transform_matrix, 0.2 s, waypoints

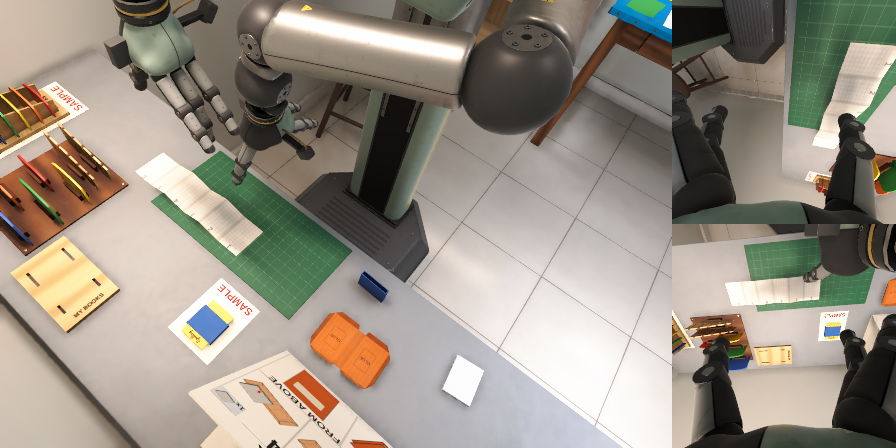R 552 -90 289, 0 0 -100, 0 100 0, 126, tips 0 -76 145, 23 103 129, 0 74 147, -23 103 129. L 427 -29 134, -19 -20 -96, 98 -5 -18, 126, tips 0 76 145, 23 -102 129, 0 -74 147, -23 -102 129. Base. Camera 798 356 750, -46 -26 -85, -63 77 10
right matrix: -1.000 0.001 -0.002 0.552 0.001 1.000 -0.001 -0.090 0.002 -0.001 -1.000 0.289; gripper: 0.126; thumb: 0.000 -0.076 0.145; index: 0.023 0.103 0.129; middle: 0.000 0.074 0.147; ring: -0.023 0.103 0.129
left matrix: 0.008 0.982 -0.190 0.427 0.978 -0.047 -0.201 -0.029 -0.207 -0.184 -0.961 0.134; gripper: 0.126; thumb: 0.000 0.076 0.145; index: 0.023 -0.102 0.129; middle: 0.000 -0.074 0.147; ring: -0.023 -0.102 0.129
base: 0.000 0.000 0.000

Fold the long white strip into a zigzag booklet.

right matrix: -1.000 0.001 0.000 0.553 0.001 1.000 0.000 -0.090 0.000 0.000 -1.000 0.290; thumb: 0.000 -0.075 0.145; index: 0.023 0.102 0.130; ring: -0.023 0.102 0.130
left matrix: 0.007 0.990 -0.140 0.432 0.993 -0.024 -0.119 -0.025 -0.122 -0.138 -0.983 0.134
